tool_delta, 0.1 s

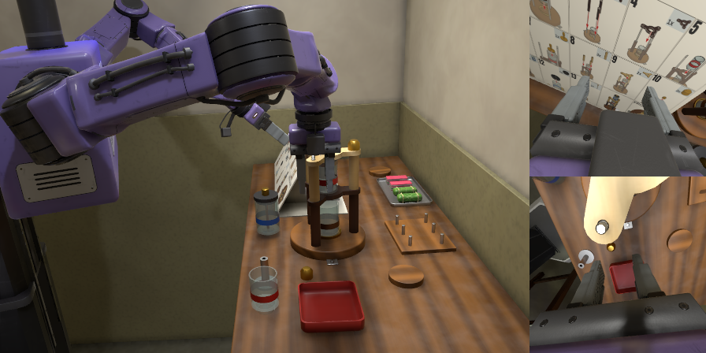R 78 349 845, 0 100 0, 100 0 -3, 42. L 18 354 1237, 69 71 17, 24 0 -97, 80. Camera 541, -2 36 93, 100 7 0

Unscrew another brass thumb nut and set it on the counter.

R526520423500500577500 L500500500
